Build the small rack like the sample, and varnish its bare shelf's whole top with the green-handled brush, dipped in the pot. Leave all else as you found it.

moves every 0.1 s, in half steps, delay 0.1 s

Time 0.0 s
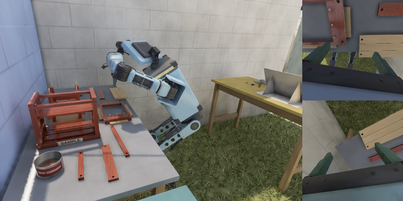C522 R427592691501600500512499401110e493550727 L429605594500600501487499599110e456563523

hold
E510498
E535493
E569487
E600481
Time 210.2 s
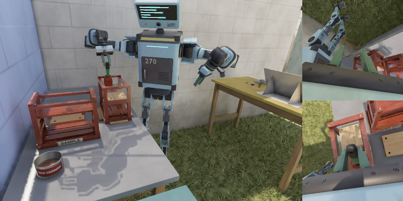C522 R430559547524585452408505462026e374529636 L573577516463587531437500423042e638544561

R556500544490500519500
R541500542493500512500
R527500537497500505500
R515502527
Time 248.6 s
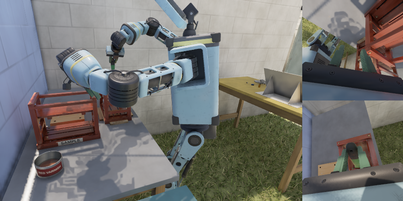C522 R434555560469572562592509537026e499495584 L435578450531587537423500564042e478545384

R500506500
R500506498
R501506498
R502506500
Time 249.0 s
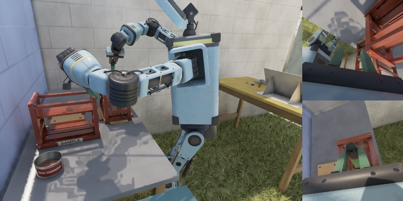C522 R434556560468572562592509537026e498496584 L435578450531587537423500564042e478545384

R500506500
R500506500
R500504498
R500506498
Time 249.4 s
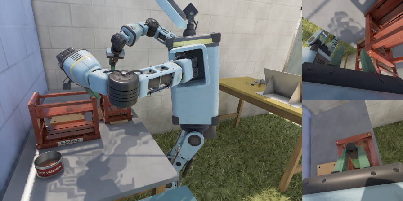C522 R434557560468572562592509537026e498497584 L435578450531587537423500564042e478545384

R500506500
R502506500
R500500500
hold
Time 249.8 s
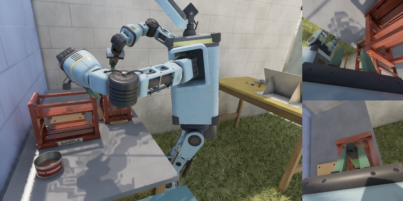C522 R434558560468572561592509537026e498497584 L435578450531587537423500564042e478544384

hold
hold
hold
hold
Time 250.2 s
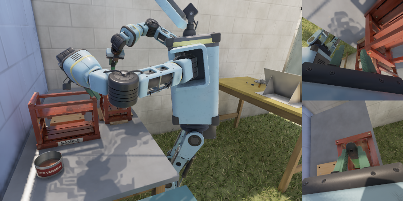C522 R434558560469572561592509537026e498497584 L435578450531587537423500564042e478545384

R510498500502500501500
R518498500503500503500
R522500499505500503500
R524500498504502501500
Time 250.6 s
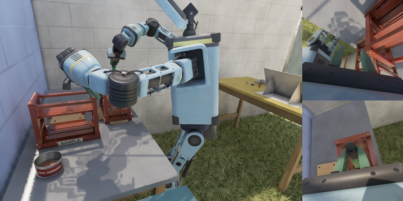C522 R437558560467571562592510537026e498496585 L435578450531587537423500564042e478545384

R522502497
R517502496504500499500
R514502497
R508502498504500499500
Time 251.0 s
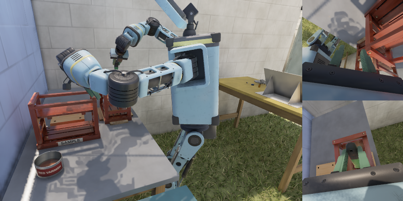C522 R441557559467569564592510537026e499495585 L435578450531587537423500564042e478545384

hold
hold
hold
R493504489
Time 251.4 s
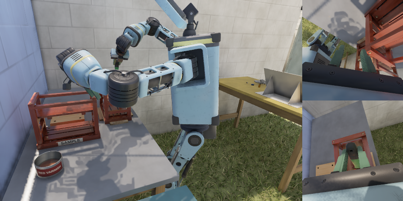C522 R441557559467569565592510537026e499495584 L435578450531587537423500564042e478545384

R484506477503498497500
R477506467
R476506463
R479504464
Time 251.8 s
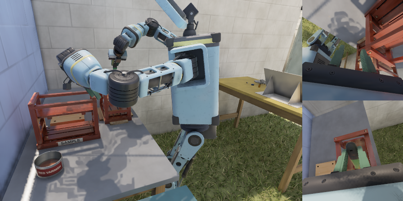C522 R438558554468568565592508538026e497497580 L435578450531588537423500564042e478545385

R482504469
R488504478
R495504487502502501500
R509504494e501494489
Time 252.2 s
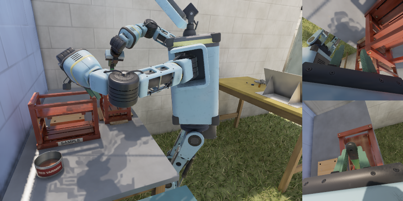C522 R435558548468568565592508538026e495499574 L435578450531588537423500564042e478545384

R522502499e507488502
R533502502e509486510
R536500505502500500500
R534500504502500500500
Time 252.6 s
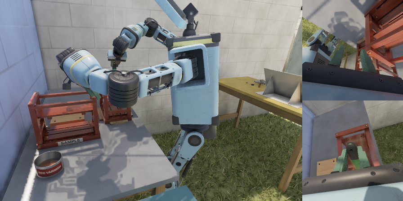C522 R440558548467567566592509537026e496497573 L435578450531587537423500564042e478545384

R529500501504500499500
R518500500
R510502498
R497502488
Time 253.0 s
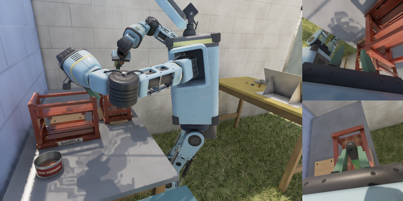C522 R445558548467567567593508537026e497495575 L435578450531587537423500564042e478545384

R485502475
R477502465502500501500
R476502461
R478504462
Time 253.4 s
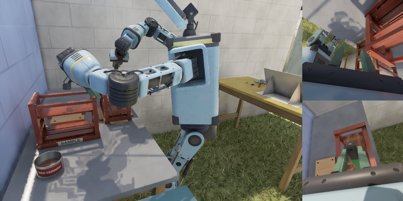C522 R443558543468566568593507537026e496496570 L435578450531588537423500564042e478545384

R482504468
R488504476
R497502486
R510502498502500501500
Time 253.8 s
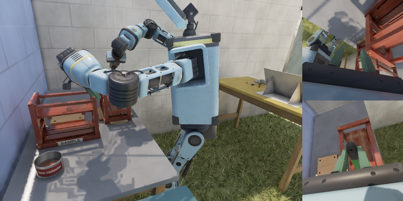C522 R440558537467566568593508537026e494499564 L435578450531588537423500564042e478545384

R520502505e507486504
R529502509
R533500510502500501500
R531500509504500501500e510484508
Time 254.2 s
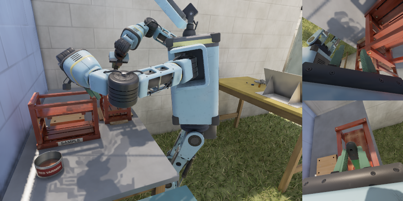C522 R444558538467565568592508537026e495497565 L435578450531587537423500564042e478545384

R525500508e512480499
R516500506e511482495
Re509486494
R491494506503500497500
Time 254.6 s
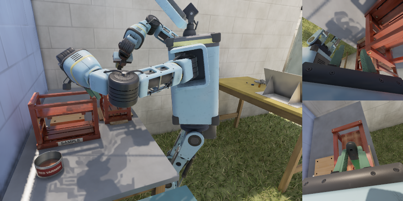C522 R449558539467564569593508537026e498493565 L435578450531587537423500564042e478545384

R478484512503500495500
R473472515503500495500
R472464519501500496500
R469454524501500496500
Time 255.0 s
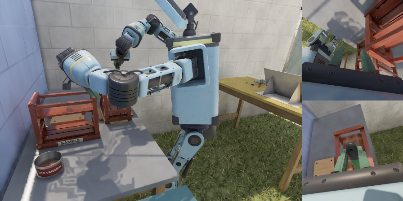C522 R445554542469563571593504537026e498492565 L435578450531587537423500564042e478545384

R467444531501498498500
R467438533501498498500e513480509
R468442531503500497500
R475454523501500498500
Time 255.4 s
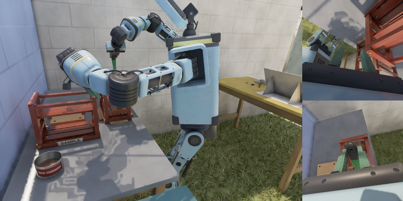C522 R438542548470564571593501538026e500489568 L435578450531587537423500564042e478545384

R484468517501500498500
R490482509
hold
hold
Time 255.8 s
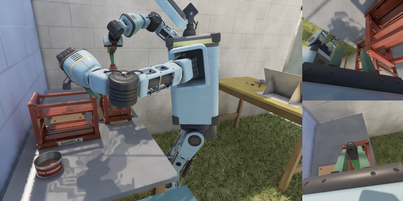C522 R434536551471563572593499537026e501488568 L435578450531587537423500564042e478545384

hold
R511518493497500505500
R521536484494500510500
R526546479494500510500
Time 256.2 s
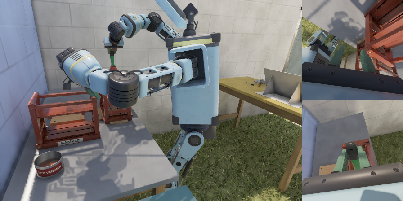C522 R436538550470563571593502538026e501488569 L435578450531587537423500564042e478545384

R523548476496502507500
R518550475497502505500e493510487
R514546474
R511536477
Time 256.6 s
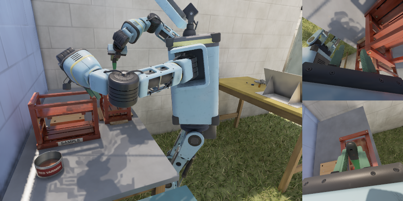C522 R440549545467563570593508537026e500490568 L435578450531587537423500564042e478545384

R508530482
R504518491
hold
hold
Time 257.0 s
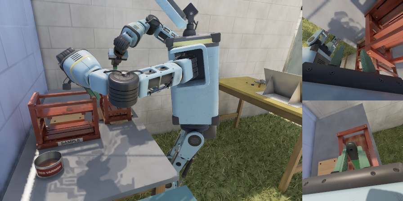C522 R442554542467563570593508537026e498493565 L435578450531587537423500564042e478545384

hold
R502502500498498500500
R501506498
R500508498
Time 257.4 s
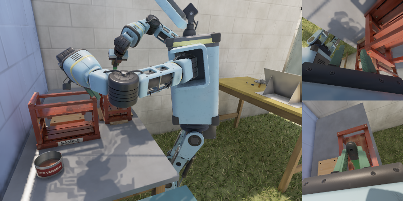C522 R442554542466564569592509537026e498493566 L435578450531587537423500564042e478545384

R500508500
R500506500
R500506500
R500506500
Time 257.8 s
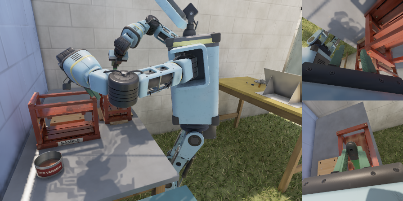C522 R442556542466564569592509537026e497493566 L435578450531587537423500564042e478545384

R501506498
R501506498
R500506500
R500506500
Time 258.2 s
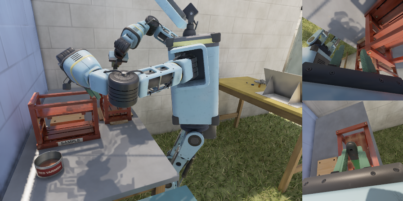C522 R442557542466564569592509537026e497494566 L435578450531587537423500564042e478545384

R500506500
R500506500
R500500500
hold
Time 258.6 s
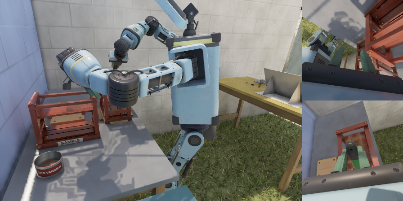C522 R442558542466564569592509537026e497495566 L435578450531588537423500564042e478544384

hold
hold
hold
hold
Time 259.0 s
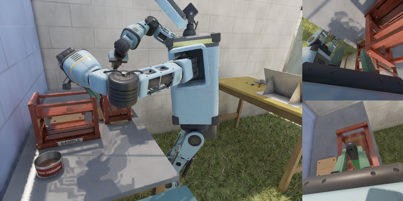C522 R442558542466564569592509537026e497495566 L435578450531587537423500564042e478545384

R510498498503500503500
R517498496505502505500
R523498494507502502500
R523502494
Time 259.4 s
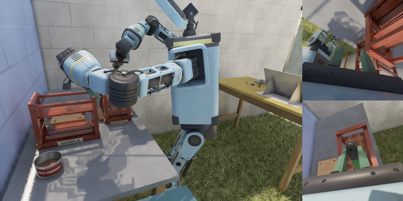C522 R444557541465561571592511537026e497494565 L435578450531587537423500564042e478545384

R523504494504500499500
R522504497504500499500
R516502496
R507502494
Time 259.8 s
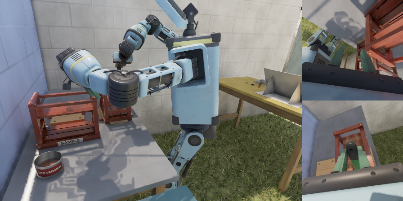C522 R448557540465560572592510537026e498493564 L435578450531587537423500564042e478545384

R494502491502500500500
R485502489502500500500
R484502492
R491502496502500501500
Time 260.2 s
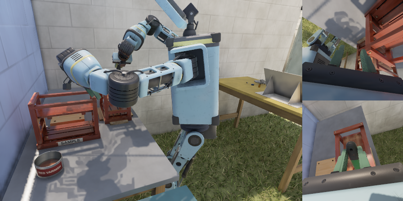C522 R447557538465559573592509537026e497494562 L435578450531587537423500564042e478545384

R505502503
R516502506502500501500
R516502506
R509502504
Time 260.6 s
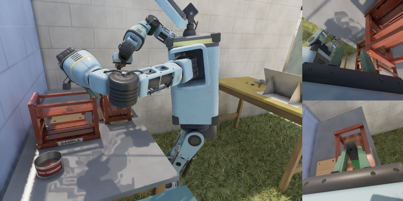C522 R449557539464558573592510537026e497494562 L435578450531587537423500564042e478545384

R504502501502500500500
hold
hold
R500502502
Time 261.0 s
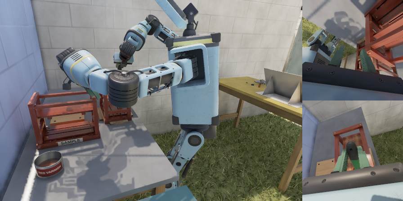C522 R450557539464558574592510537026e498493562 L435578450531587537423500564042e478545384

hold
hold
R487494507503500495500
R474486513504500493500
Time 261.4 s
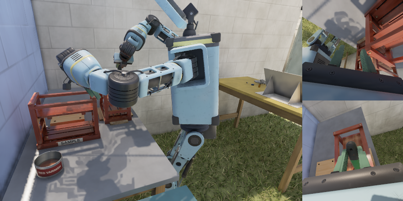C522 R449557539465558574592510537026e498493562 L435578450531587537423500564042e478545384

R469476516504500493500
R472468519503500495500e505492503
R469454526503500495500e511484510
R467440531501500496500e512482514
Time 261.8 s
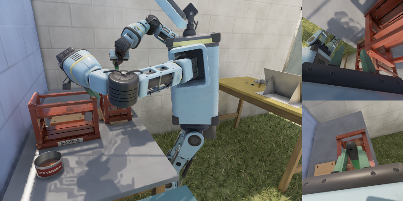C522 R443552543468557575593503537026e498493563 L435578450531588537423500564042e478544384

R467438533501500496500e512482514
R467442531501500498500
R473456525501500498500
R484468517
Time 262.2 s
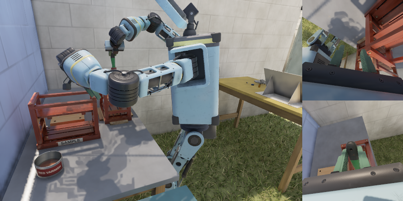C522 R436539549470558576593500537026e500489565 L435578450531587537423500564042e478544385

R492482508502498500500
hold
R500500500500500500500
hold
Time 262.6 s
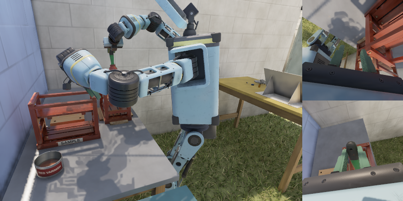C522 R434536551470557576593499538026e500489566 L435578450531587537423500564042e478544384

R500498502
R502488516
R504478534
R510482564
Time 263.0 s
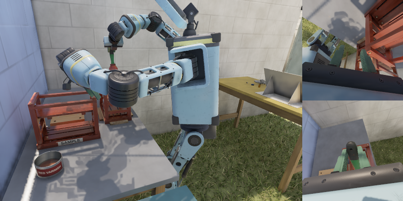C522 R435534553470557576593499537026e501488567 L435578450531587537423500564042e478544384

R514492587e523480568
R515498599e530482577
R515496601e532486577
R515496601
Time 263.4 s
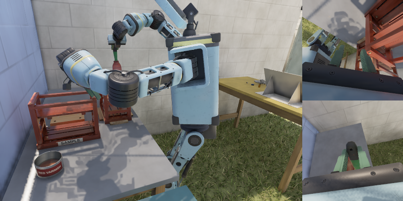C522 R438532572470557576593499537026e506484581 L435578450531587537423500564042e478545384

R515498599
R515496601
R515496601e541500566
R516496603e542502562
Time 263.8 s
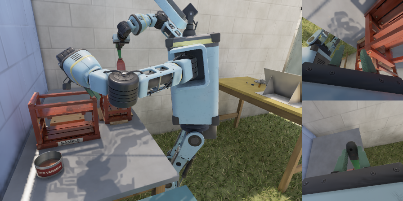C522 R441532594470558576593499537026e514483599 L435578450531587537423500564042e478545384

R517496601e544506561
R516502595e537522565
R514494587e537530567
R510498565
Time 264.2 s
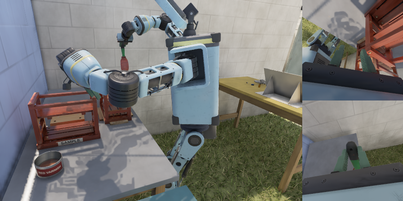C522 R444531616470558576593499537026e524485613 L435578450531587537423500564042e478545384

R507498544
R503496520502500501500
R501500506
hold
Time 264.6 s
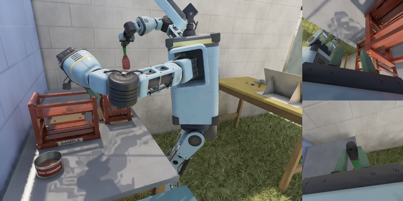C522 R445531624469557576593499538026e528489620 L435578450531588537423500564042e478545384

hold
hold
B504497504
B512491511
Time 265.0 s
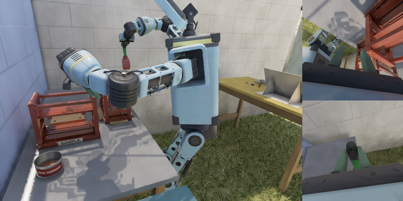C522 R445531624470557576593499538026e528489620 L435578450531587537423500564042e478545384

B522484519
B530478526
B536474531
B541471535
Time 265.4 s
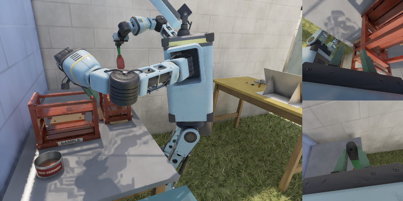C522 R433531625466557574591499542026e515489626 L431578451529587539420500560042e478545388

B545468539
B546467541
B546468540
B544469538
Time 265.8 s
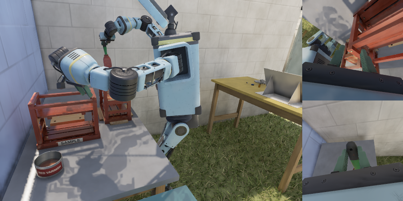C522 R400531628457557569584499554026e486489638 L421578456524588542413500549042e476545398

B540472535
B534476530
B527480524
B519486517
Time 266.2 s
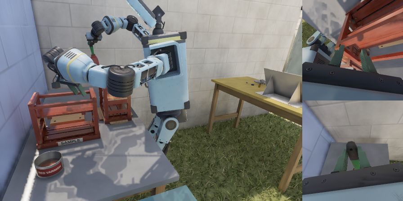C522 R374531628450558565579499562026e458489646 L413578458520587544409500540042e473545406

B510492509
hold
hold
hold
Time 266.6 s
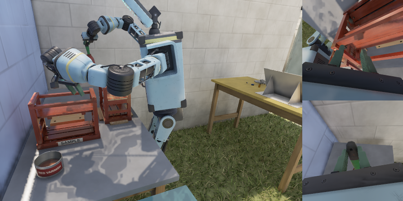C522 R369531627448557563577499564026e449489648 L411578458519587545408500538042e472545409

hold
hold
hold
hold
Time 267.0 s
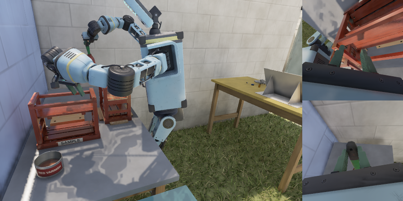C522 R369531627448557563577499564026e449489648 L411578458519587545408500538042e473545408

hold
R496524500492512498500
R490554501482528495500
R484580501474540494500
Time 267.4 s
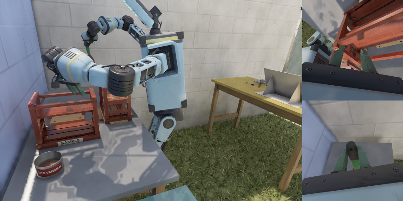C522 R369535627453561564581501559026e448490648 L411578458519588545408500538042e472545408

R482594499468548494500
R482602499466552492500e450554469
R482606499464554492500e452558467
R482604497464554494500e456564473
